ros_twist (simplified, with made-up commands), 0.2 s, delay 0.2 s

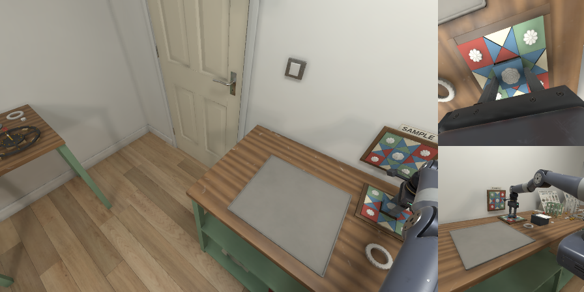R 754 -76 53, 4 0 -100, 100 3 4, 56. Base. Camera 5 206 771, 55 46 -70, 65 -76 0

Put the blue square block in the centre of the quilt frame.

twist: {linear: {x: -0.002, y: -0.004, z: -0.023}, angular: {x: 0.00, y: 0.00, z: 0.02}}
gripper: {position: 0.051}
cmd_vel: {linear: {x: 0.000, y: 0.000}, angular: {z: 0.00}}
